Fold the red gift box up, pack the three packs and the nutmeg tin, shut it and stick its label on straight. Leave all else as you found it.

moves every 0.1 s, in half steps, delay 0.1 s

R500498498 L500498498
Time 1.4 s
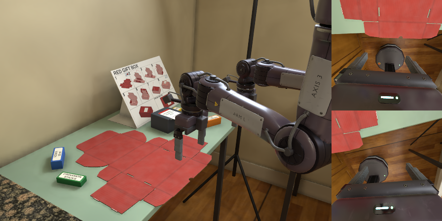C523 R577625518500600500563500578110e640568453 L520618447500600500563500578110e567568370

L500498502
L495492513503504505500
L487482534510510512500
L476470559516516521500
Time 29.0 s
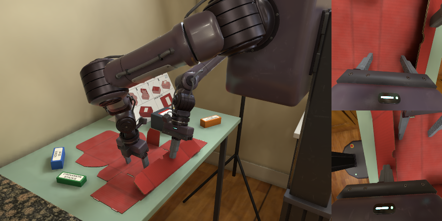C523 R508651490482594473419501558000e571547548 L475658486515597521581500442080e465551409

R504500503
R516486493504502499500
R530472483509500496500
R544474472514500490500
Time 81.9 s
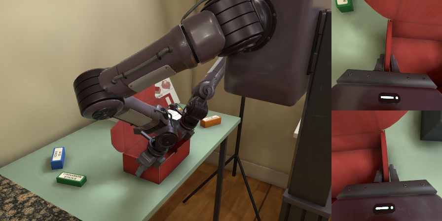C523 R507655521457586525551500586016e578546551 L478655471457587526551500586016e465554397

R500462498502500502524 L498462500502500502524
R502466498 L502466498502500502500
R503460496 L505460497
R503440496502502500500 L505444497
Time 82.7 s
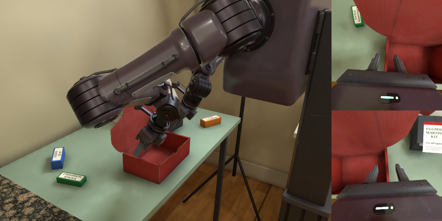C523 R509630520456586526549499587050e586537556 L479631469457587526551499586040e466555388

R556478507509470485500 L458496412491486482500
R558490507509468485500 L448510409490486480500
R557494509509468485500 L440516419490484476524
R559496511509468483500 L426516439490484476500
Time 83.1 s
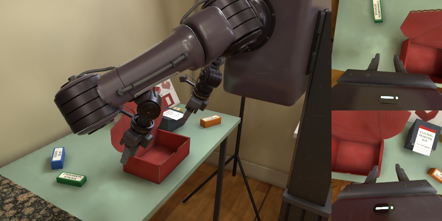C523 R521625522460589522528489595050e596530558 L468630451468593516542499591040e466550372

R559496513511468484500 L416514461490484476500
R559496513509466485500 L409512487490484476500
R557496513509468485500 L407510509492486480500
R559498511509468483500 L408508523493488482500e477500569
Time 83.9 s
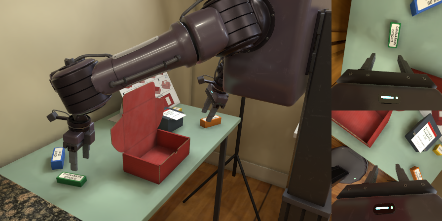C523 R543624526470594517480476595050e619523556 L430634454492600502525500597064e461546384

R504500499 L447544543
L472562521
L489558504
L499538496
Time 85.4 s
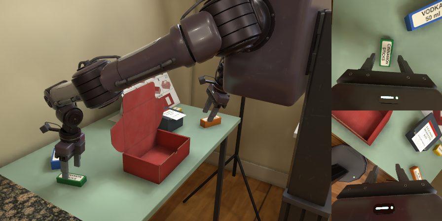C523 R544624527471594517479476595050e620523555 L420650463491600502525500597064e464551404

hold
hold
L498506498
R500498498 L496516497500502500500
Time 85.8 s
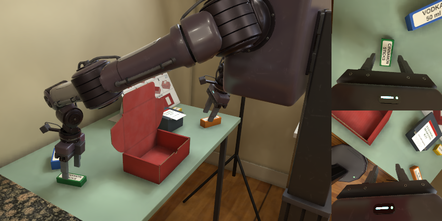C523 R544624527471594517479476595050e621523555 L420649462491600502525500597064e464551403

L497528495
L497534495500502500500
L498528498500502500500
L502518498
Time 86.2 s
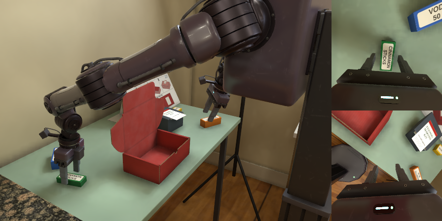C523 R544624527471594517479476595050e621523555 L419655462492600502526500597064e466553407

L502508498
hold
hold
L501498496500500500471
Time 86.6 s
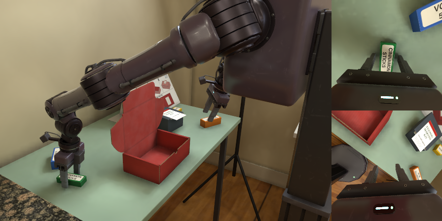C523 R544624527471594517479476595050e621523555 L419658462492600502526500596064e467554410

hold
hold
hold
hold
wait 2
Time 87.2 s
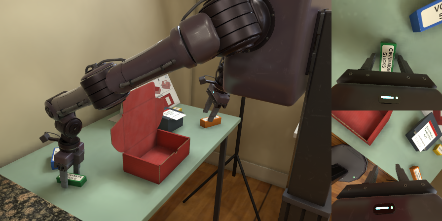C523 R544624527471594517479476595050e621523555 L419658462492600502526500596064e467554410

hold
hold
hold
L503496496
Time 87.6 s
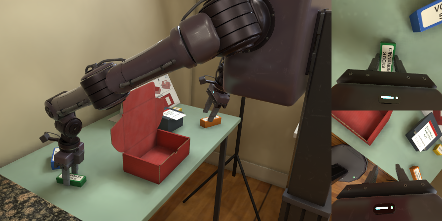C523 R544624527471594517479476595050e621523555 L419658462492600502526500596039e467554410

L503486496
L502470498
L502446498e484476479
L505426497e479466470
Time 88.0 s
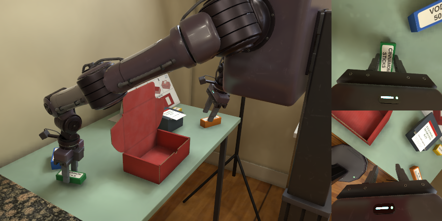C523 R544624527471594517479476595050e621523555 L419654462492600502526500596039e466553407

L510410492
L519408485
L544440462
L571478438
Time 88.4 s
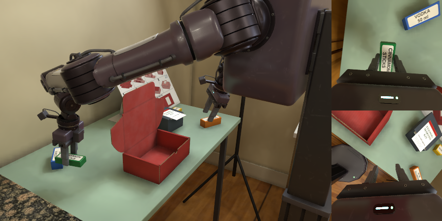C523 R544624527471594517479476595050e620523555 L422635460491600502526500596039e461546397

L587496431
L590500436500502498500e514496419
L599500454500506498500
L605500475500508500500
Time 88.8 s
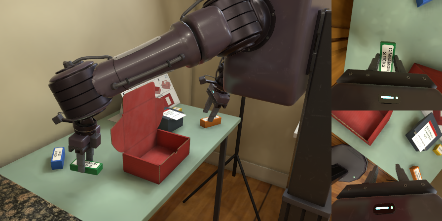C523 R544623526471594517479476595050e620523555 L440634445492600502528500596038e463545377

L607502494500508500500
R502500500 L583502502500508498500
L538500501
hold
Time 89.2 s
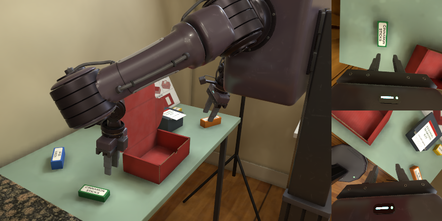C523 R544624527471594517479476595050e620523555 L459634444492600503533500595035e465546370

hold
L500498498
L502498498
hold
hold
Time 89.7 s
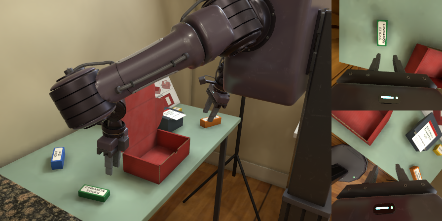C523 R544624527471594517479476595050e620523555 L460634444492600503533500594035e465547370

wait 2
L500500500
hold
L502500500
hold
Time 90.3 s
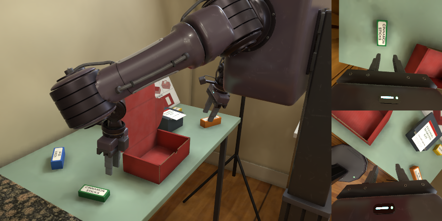C523 R544624527471594517479476595050e620523555 L460634444492600503533500594035e465547371

hold
L494506499500500500529
L482516499
L466530497500498500500
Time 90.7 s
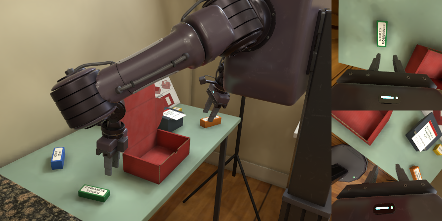C523 R544624527471594517479476595050e620523555 L458636444492600503533500594035e465547371

L454544497
L447550498500498502500
L447546498500498502500
L464532499500498500500
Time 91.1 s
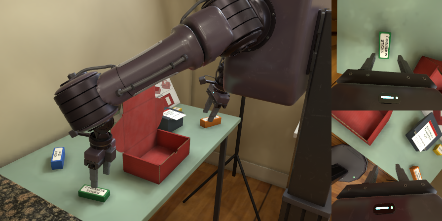C523 R544624527471594517479476595050e620523555 L448646444492600502532500595064e465549373

L480518498
L492508498
L496502497
hold
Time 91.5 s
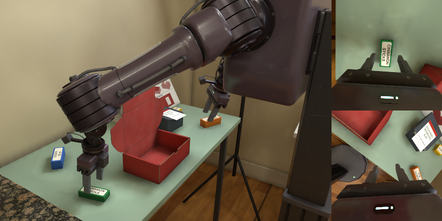C523 R544624527471594517479476595050e620523555 L443650444492600502531500595064e466551376

hold
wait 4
L502506498
L502516498502498500500
L503528496
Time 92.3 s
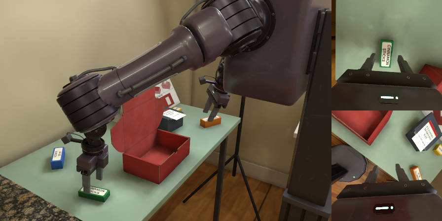C523 R544624527471594517479476595050e620523555 L443650444492600502531500595064e466551376

L503534494
L503530496
L500518500
L500508498
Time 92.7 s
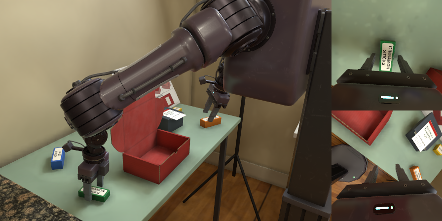C523 R544624526471594517479476595050e620523555 L443657444492600503530500595064e467554377

hold
L502498498
L502498498500500500470
hold
hold
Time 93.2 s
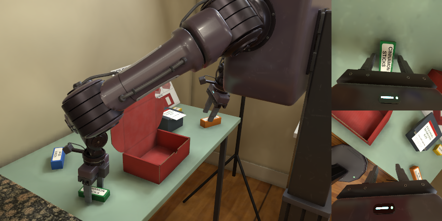C523 R544624526471594517479476595050e620523555 L443658444492600503530500595064e467554377

hold
hold
hold
hold
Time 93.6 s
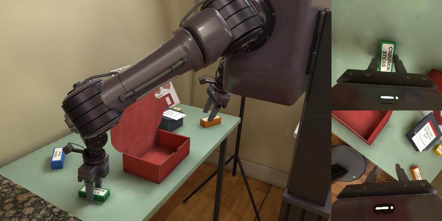C523 R544624527471594517479476595050e620523555 L443658444492600503530500595039e467554377

hold
L502496500
L500488500
L500474498
L500452498
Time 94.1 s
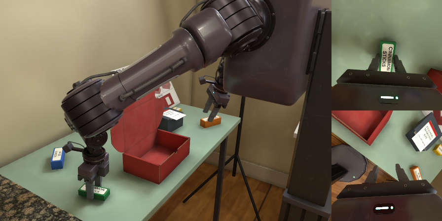C523 R544624527471594517479476595050e620523555 L443656444492600503530500595039e467554377

L502432498500502500500e488470488
L507414497500504500500e487464485
L519408496500506500500e489466482
L550430493500508500500
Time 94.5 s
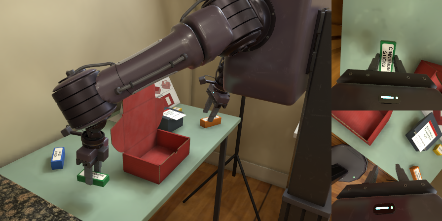C523 R544624527471594517479476595050e620523555 L444640444492600503532499595039e465548373

L581462493498508500500
L597486504500508500500
L597496523500508500500
L584502551500508500500e489516557
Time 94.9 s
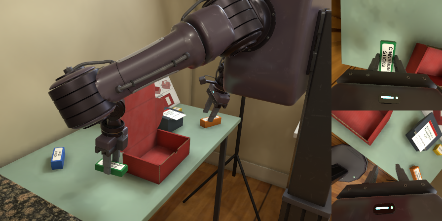C523 R544624526471594517479476595050e620523555 L462633444492600504538500593039e465546369

L565502576500508500500e479504590
L552502589500506498500e480496606
L547502593500506498500e487492611
L546500590500508500500e497498609
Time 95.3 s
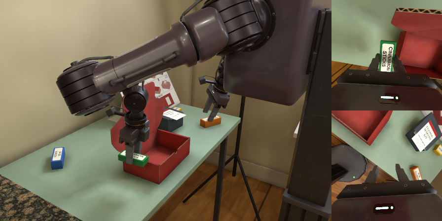C523 R544624527471594517479476595050e620523555 L474634459492600504542499591039e462547386

L546500590500508500500e511508604
L546500590500506500500e522512600
L544500588500506500500e528508597
L539500581502506500500
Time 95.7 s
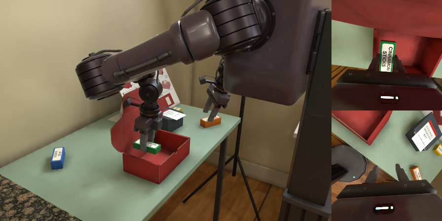C523 R544624527471594517479476595050e620523555 L486634482493600504548500588039e464548410

L532500567502504500500
L520500543502504500500
L512498523
L506498509
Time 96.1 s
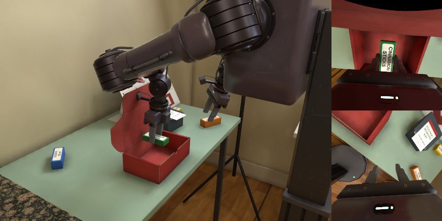C523 R544624527471594517479476595050e620523555 L492635495493600505551500586039e470549424

L504498503
hold
hold
L500510498
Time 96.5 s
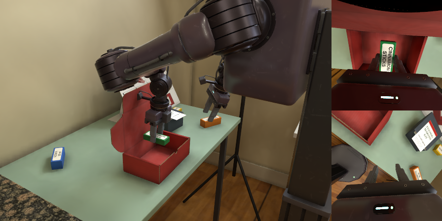C523 R544624527471594517479476595050e620523555 L492634496493600505551499586039e471549426

L500526498
L498548498500498500500
L500566498
L500574498
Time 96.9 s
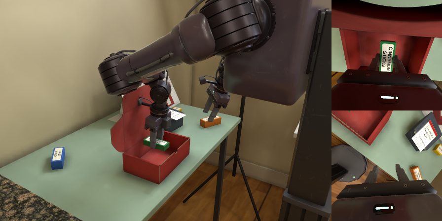C523 R544624527471594517479476595050e620523555 L492643496493600504550500587039e473552426

L500568498
L500550498e515514509
L500528498502500500510
L501512496500500500508
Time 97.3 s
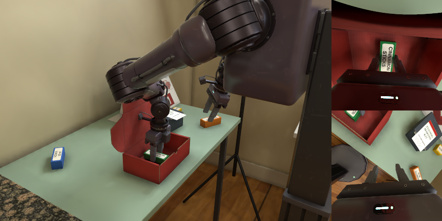C523 R544624527471594517479476595050e620523555 L492656497493600505550500587039e477557427

hold
hold
L500496498
L500488498
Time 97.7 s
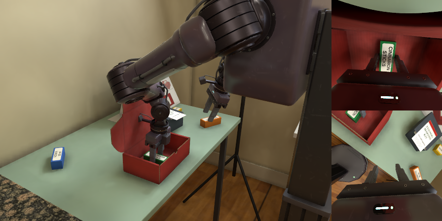C523 R544624527471594517479476595050e620523555 L492657496493600504550500587047e477558428

L500474498
L501452496
L503430494
L504414489e475468491
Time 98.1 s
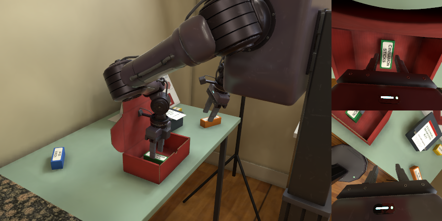C523 R544624527471594517479476595050e620523555 L492649496493600505550500587047e475556427

L505410474502502500500e470464484
L487434449502508502500e462470456
L466466420501512504500e454464432
L455486406504514503500e456464412
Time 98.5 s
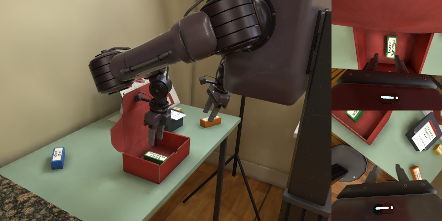C523 R544624527471594517479476595050e620523555 L491633488491599506553499585047e468549421

L453494405504514503500
L455498406504514503500
L455498406504516503500
L453498407502516502500
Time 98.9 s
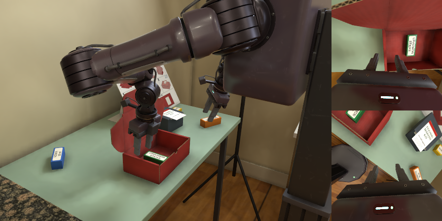C523 R544624527471594517479476595050e620523555 L480632468490599510562498578047e460543398

L448498411504516503517
L436500420503516505500
L424500430503516505500
L414498449504516503500
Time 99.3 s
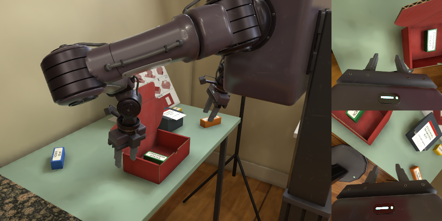C523 R544624526471594517479476595050e620523555 L467632450489598514572499570056e461538374

L404498467505516505500
L399500487505516505500
L398500499503516505500
L399500505503516505500
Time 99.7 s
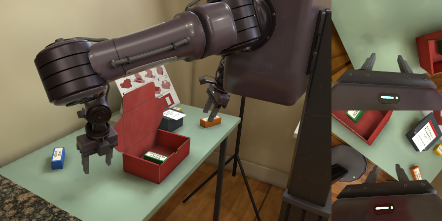C523 R544624526471594517479476595050e620523555 L445632444488598519580498560064e463533363

L399500507504514503500e486494530
L399498507504514503500
L401498507503514505500
L411500505503512505500
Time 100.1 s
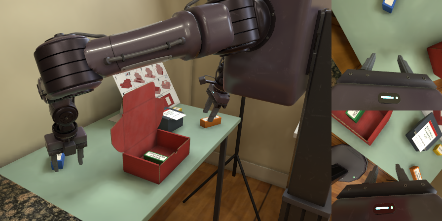C523 R544624527471594517479476595050e620523555 L422632446488597522586499551064e461532369

L426498504503510505500
L451498503502508502500
L474498499
L490498498500502502500
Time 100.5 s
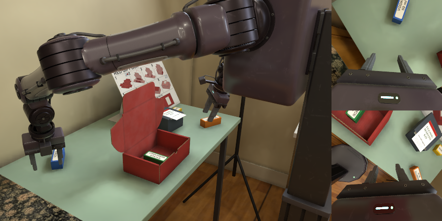C523 R544624526471594517479476595050e620523555 L407633447489596525590499544064e459533377

L496498499
hold
hold
hold
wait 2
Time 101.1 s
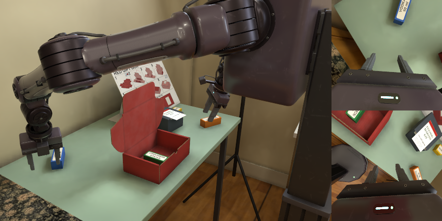C523 R544624526471594517479476595050e620523555 L406633447488596525590500544064e459533378

L504498499
hold
hold
hold
B503501495
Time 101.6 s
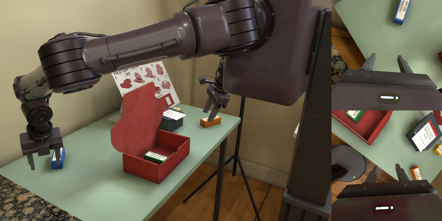C523 R544624526471594517479476595050e620523555 L406633447488596525590500544064e459533378

B512502481
B523503463
B532504450
B535505446
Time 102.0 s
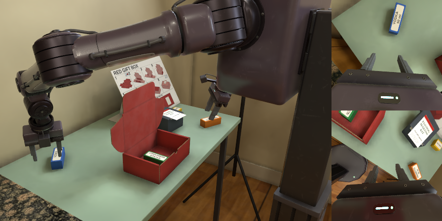C523 R546623531472594520487476596050e623523555 L403632463490596526593500537064e451534387

B531504452
B521503466
B509501484
hold
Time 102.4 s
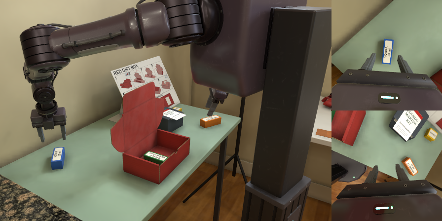C523 R548624542475594523499477597050e629523554 L397634493494596526597500524064e435533412

hold
hold
hold
hold
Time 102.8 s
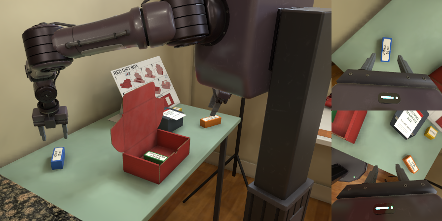C523 R550623540475594523499476597050e630523553 L399632490493596527597500525064e435533412

hold
hold
hold
hold
